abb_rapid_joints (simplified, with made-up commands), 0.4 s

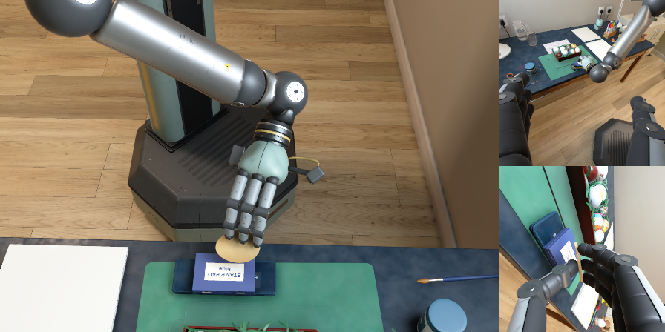R joints 40 35 -97 81 15 -98 126, 511 -361 750, 39 -79 -47, 20 -42 88, 0, tips 0 -12 143, 23 4 145, 0 5 146, -23 6 146. L joints 28 48 -26 118 -65 9 145, 469 68 1056, 11 -87 -49, -99 -15 5, 126, tips 0 76 145, 23 -74 147, 0 -74 147, -23 -74 147. Torso joints 803. Camera 781 -625 1418, -43 43 -79, 71 70 0
T_ROB_R: MoveAbsJ [40.0,34.9,-97.4,80.7,14.9,-98.2,126.4], v10, fine, tool0;
T_ROB_R: g_MoveTo 0.0;
T_ROB_R: Set_thumb [0.0,-12.2,143.4];
T_ROB_R: Set_index [23.0,4.0,145.5];
T_ROB_R: Set_middle [0.0,4.5,146.3];
T_ROB_R: Set_ring [-23.0,6.1,146.0];
T_ROB_L: MoveAbsJ [27.7,48.4,-25.6,118.3,-65.5,8.7,145.0], v10, fine, tool0;
T_ROB_L: g_MoveTo 126.1;
T_ROB_L: Set_thumb [0.0,75.8,144.9];
T_ROB_L: Set_index [23.0,-74.1,146.5];
T_ROB_L: Set_middle [0.0,-74.1,146.5];
T_ROB_L: Set_ring [-23.0,-74.1,146.5];
Set_torso [802.7];

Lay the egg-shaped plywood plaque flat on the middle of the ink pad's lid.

T_ROB_R: MoveAbsJ [39.2,35.7,-96.8,81.1,15.4,-98.8,126.5], v30, fine, tool0;
T_ROB_R: Set_thumb [0.0,-6.0,140.9];
T_ROB_R: Set_index [23.0,0.9,144.2];
T_ROB_R: Set_middle [0.0,-0.7,144.4];
T_ROB_R: Set_ring [-23.0,2.5,144.4];
